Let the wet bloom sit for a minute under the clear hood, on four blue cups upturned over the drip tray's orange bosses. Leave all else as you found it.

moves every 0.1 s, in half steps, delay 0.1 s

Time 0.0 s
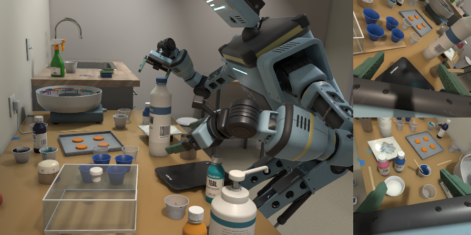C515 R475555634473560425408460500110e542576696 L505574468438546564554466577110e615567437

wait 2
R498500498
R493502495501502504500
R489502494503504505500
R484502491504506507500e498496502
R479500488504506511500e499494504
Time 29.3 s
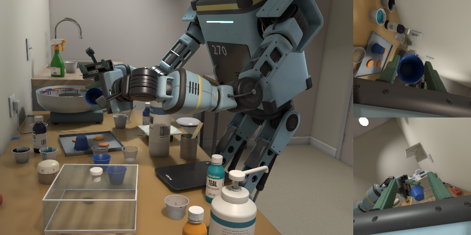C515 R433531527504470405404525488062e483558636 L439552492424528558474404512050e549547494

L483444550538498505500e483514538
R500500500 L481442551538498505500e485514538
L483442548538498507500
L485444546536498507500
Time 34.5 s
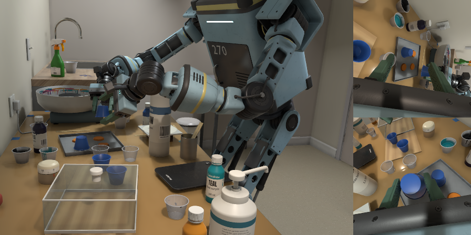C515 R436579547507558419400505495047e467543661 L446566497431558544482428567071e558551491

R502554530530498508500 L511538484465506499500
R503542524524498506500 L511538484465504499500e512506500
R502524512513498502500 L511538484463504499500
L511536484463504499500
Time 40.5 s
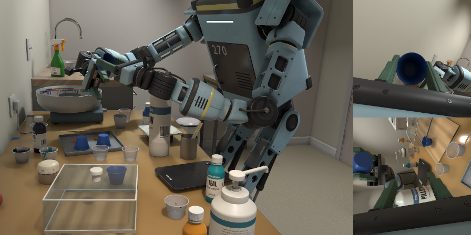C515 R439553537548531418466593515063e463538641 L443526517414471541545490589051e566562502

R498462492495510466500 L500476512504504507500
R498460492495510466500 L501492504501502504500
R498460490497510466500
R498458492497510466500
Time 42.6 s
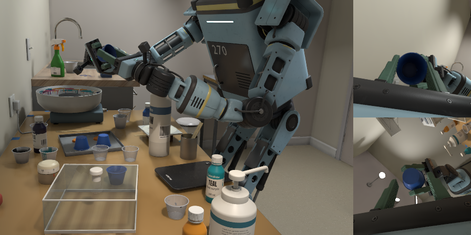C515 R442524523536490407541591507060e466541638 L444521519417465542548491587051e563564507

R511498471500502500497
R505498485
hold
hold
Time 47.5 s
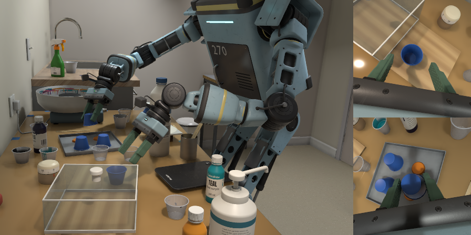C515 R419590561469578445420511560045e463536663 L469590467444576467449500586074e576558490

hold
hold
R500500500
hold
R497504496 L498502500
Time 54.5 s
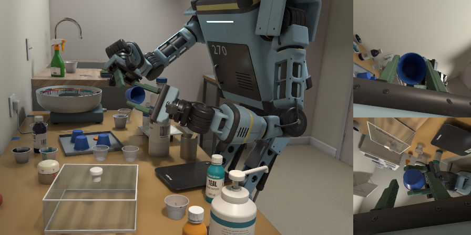C515 R468550502530549418568550554058e474543619 L468550495406475522532414539051e592571511

R515514473500500500497
R512512477
R506508487
hold
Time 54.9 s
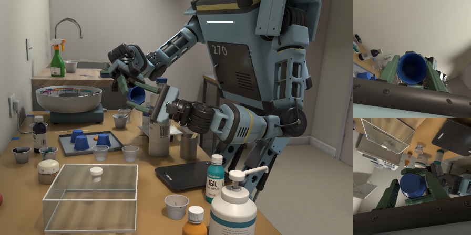C515 R470553496530549418567550554055e476543614 L468550495406475522532414539051e592571511

hold
R500500500500500500497
R500500500500500500496
hold
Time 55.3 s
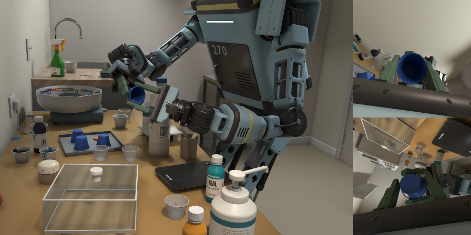C515 R470553496529549418568550554051e477542614 L468550495406475522532414539051e592571511

R500500500500500500497
hold
R502500502500500500497
hold
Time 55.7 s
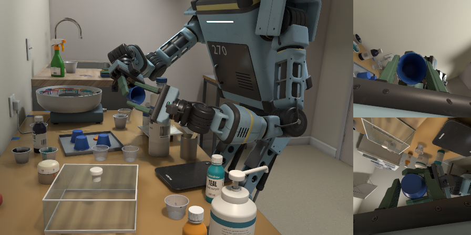C515 R470553496529548418568550554047e477542614 L468550495406475522532414539051e592571511

hold
L497500496500500500519
hold
hold
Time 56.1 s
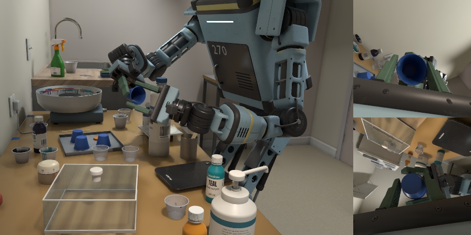C515 R470553496529548418568550554046e477543614 L468550495406475522532414539064e592571511

hold
R496502503 L502500502
R487504517500498502500 L517500503498502498500
R476510535501496506500 L531500504491504498500
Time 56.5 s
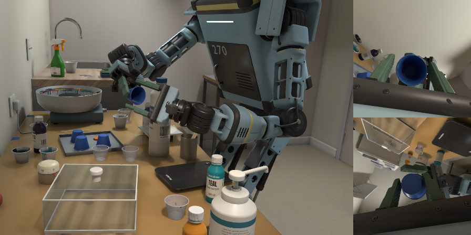C515 R470553497529549418567551554046e477543614 L468550495406475523532414539070e592571511

R469520557503492516500 L533490514482508493500
R467528570505486526500 L525480526476514491500
R468534576506482529500 L518474531471516489500
R472536573506480531500 L513474532471516489500
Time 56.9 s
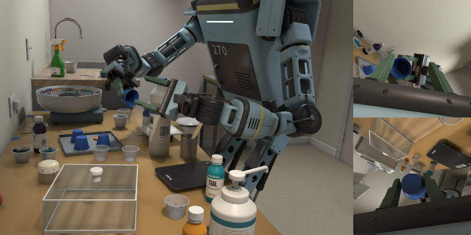C515 R463558510528555421555558560046e473544623 L475547499407484533531419549070e600567503

R472536573507480533500 L513474532471516489500e511456433
R472536573507482533500 L514474532469516490500
R471536571508482531500 L514474532469516490500
R471534571508482531500 L512474530471516489500
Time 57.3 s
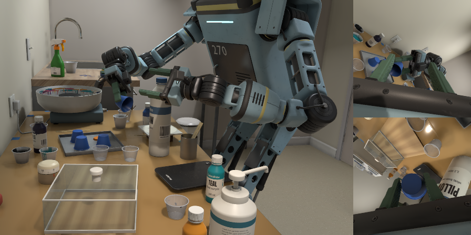C515 R457566526524565428530565569046e469544636 L478541506411501545531429564070e603557487

R471534571506482531500 L512476530471516489500
R471534571507482533500 L514476530471516489500
R471534569509482533500 L514474530471516489500
R472532563508482531500 L514474530471514489500
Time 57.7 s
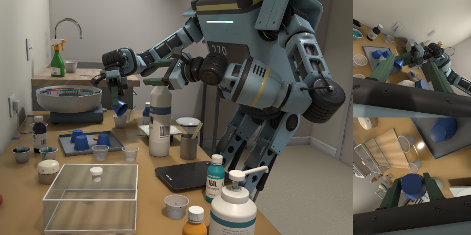C515 R450573542516574435504566575046e466543649 L481536512417519552533442574070e601546475

R474528556506482531500 L514476530471514489500
R479526549506482531500 L516476527471516489500
R482526540506482531500 L515478524473514489500
R483522536507482533500 L510482518478510492500
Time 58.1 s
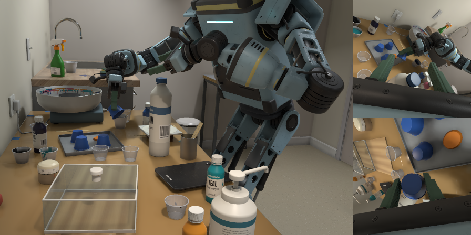C515 R445580554505580440478559577046e466542659 L484530518425538555537456582070e595537469

R484520532509482533500 L506490511487506496500
R485518527508482531500
R487518525506482531500
R488518523506482531500
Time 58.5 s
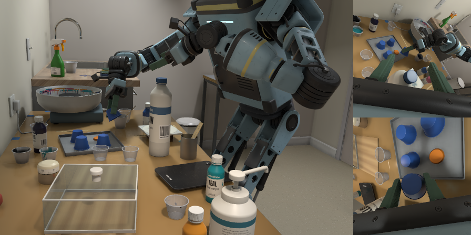C515 R441584560493583444454547575046e466540665 L485528520428544554539462584070e592534467

R488518521507482533500
R489516518507482533500
R489516516508482531500
R489514516508482531500
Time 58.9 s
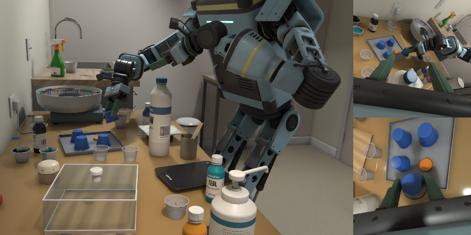C515 R439588565480582447434529569046e467540669 L485528520428544554539461584070e592534467

R489514518506482531500
R489514518506482531500
R491514516506484529500
R492510512505486524500
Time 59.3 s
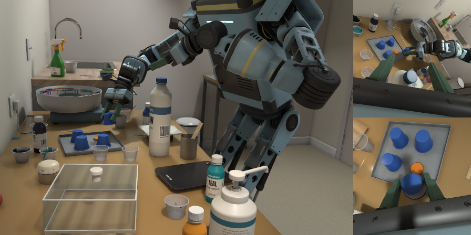C515 R436591569468579447420508560046e468540673 L485528520428544554539461584070e592534467

R495506507503492514500
hold
hold
hold
R489508484
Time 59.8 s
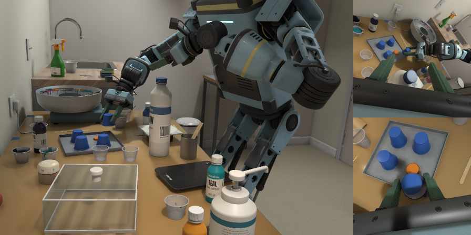C515 R435592570463576447417499556046e469540675 L485528520428544554539461584070e592534467

R477520466
R471528455
R470534453e493510444
R479534467
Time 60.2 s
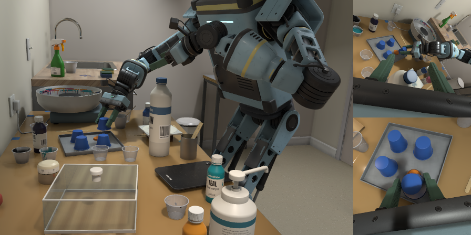C515 R431596564464577447417500556046e468543667 L485528520428544554539461584070e592534467

R488530482
R495528495
R500526498
R500518500
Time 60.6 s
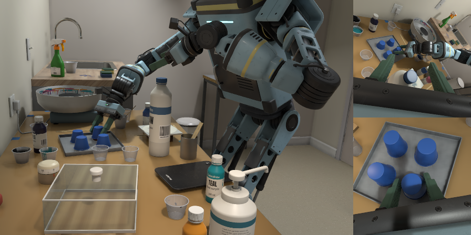C515 R428603559464577447417499556046e468545661 L485528520428544554539461584070e592534467

R500506502500500502511
R500506502
L498500500
hold
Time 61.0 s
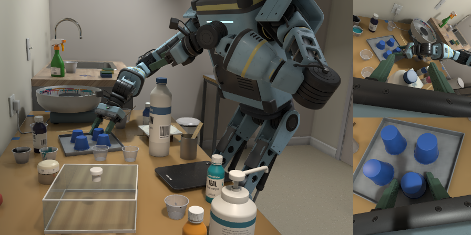C515 R428605559463576447417499556058e469546660 L485528520428544554539461584070e592534467

R500494500 L500500502500502498500
R503478505 L505502505491506496500
R508458511500498500500 L507504507482508493500
R515434513500490498500 L510504510476512493500
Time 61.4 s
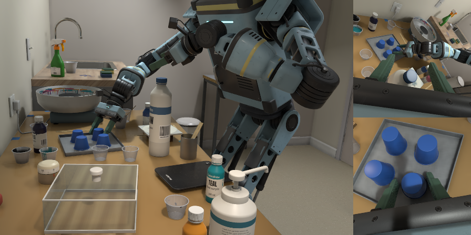C515 R428603559463576447417499556058e469545661 L485529520430546554540463584070e590533467

R523416512500480498526e473452538 L511506512474514491500
R528412509498470500500e471444538 L510506510471514489500
R532420506498464498500 L512506510473514489500
R531428502498462498500 L510504508478512490500
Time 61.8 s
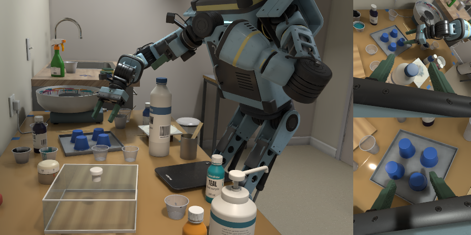C515 R433587562471576442410499544077e464536669 L487530523439561550546476586070e584529465

R529434500498462498500 L507504507480510494500
R529440500498462498500 L505502503489506496500
R529446500498462498500
R525452501498464498500
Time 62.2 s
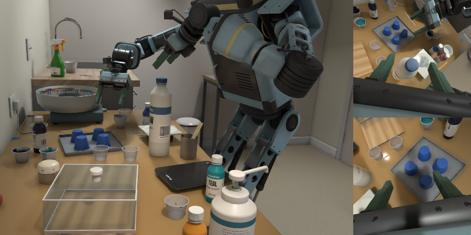C515 R440572562489575435401500517084e460526674 L489530524445571545551485585070e578527465

R522460500498464498500
R521468502498462498500
R519474502498462498500
R517478503498462500500
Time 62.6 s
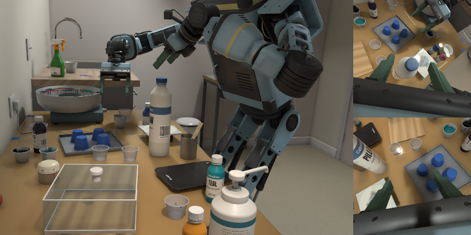C515 R445563563508574433401501489084e458522675 L489530524446571545551485585070e578527465

R516484501498464500500
R515486501498464498500
R515490503498462498500
R513494504498462500500
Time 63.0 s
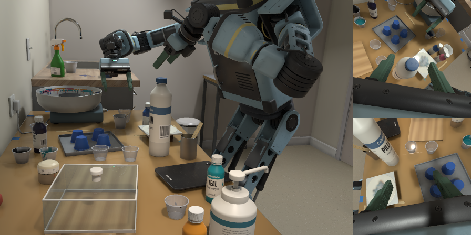C515 R448559563527573437408501462084e457521671 L489530524446571545551485585070e578527465

R513496504498464500500
R509496504500468498500
R509498504500474498500
R504498501500484500500
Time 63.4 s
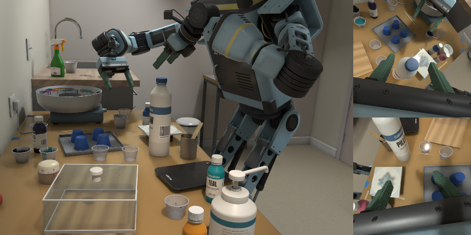C515 R451558564543572446421501439084e456522666 L489530524446571545551485585070e578527465

hold
R500500500500500500500
hold
hold
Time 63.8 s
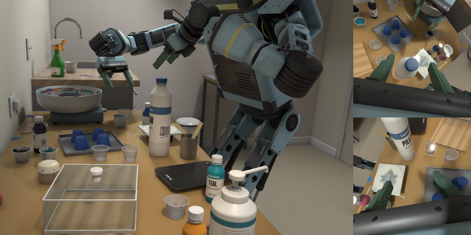C515 R452557564547572449426501433084e456522664 L489530524446571545551485585070e578527465

hold
B499499501
B498494506
B495487513
L499500504 B493481520
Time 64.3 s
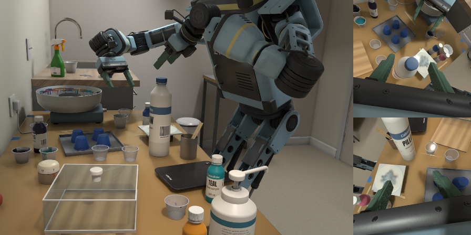C515 R452557564547572450426501432084e455522664 L490530524445571545550485585070e579527466

B491475525
B489471530
B488468533
B488466534
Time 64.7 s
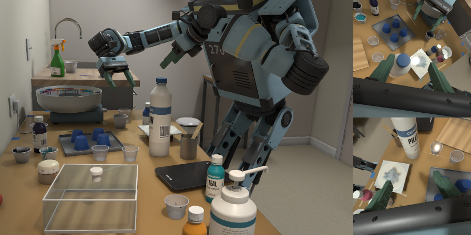C515 R454557566551572454432501427084e449522666 L495530530442571540543485589070e587527477

B488466534
B489467533
B489469532
B491474527
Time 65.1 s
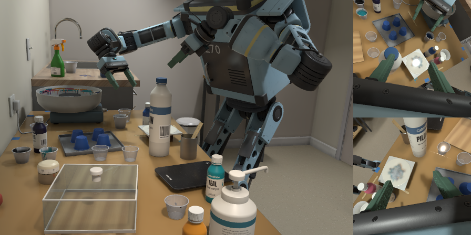C515 R455557570556572459440501420084e440522668 L500530538438571533533485593070e598527495

B492479523
B494485516
B497491509
hold
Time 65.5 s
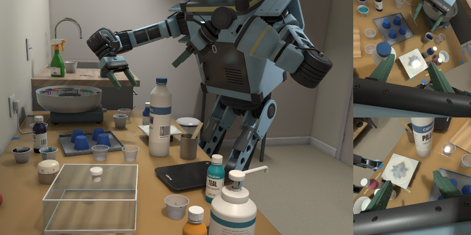C515 R456557571558572463445501416084e434522668 L502530542436571529527485595070e604527507

hold
hold
hold
hold
